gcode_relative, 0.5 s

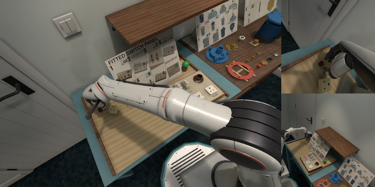R 677 399 62, 2 0 -100, 87 50 2, 32, tips 21 40 176, 33 93 178, 9 93 178, -14 57 94, -31 56 85. Base. Camera 261 285 701, 49 -17 -85, -46 -89 -9

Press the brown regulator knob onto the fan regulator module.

G91 G1 X0.0 Y0.0 Z-0.7
